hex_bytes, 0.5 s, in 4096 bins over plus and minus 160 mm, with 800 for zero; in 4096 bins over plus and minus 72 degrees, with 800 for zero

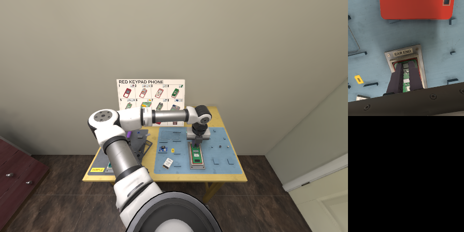R 118 555 363, 0 100 0, 100 0 -1, 12. Base. Head 0 43. Camera 586, 0 68 73, 100 0 0

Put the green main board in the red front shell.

7FF7FE822800800800C08800800800800800
